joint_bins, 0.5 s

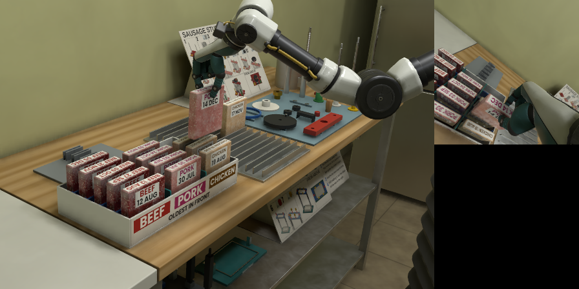R joints 51 -7 69 -24 -88 28, 655 -223 253, 0 0 -100, 87 -50 0, 8, tips 15 31 124, 15 63 125, 7 45 63, -10 42 56, -22 42 51. Torso joints 448. Base. Camera 521 1011 638, 8 -92 -39, -99 -11 6

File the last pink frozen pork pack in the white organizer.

152 113 73 114 151 152 0 128 128 128 128 128 128 128 128 128 128 128 128 128 128 128 128 128 128 128
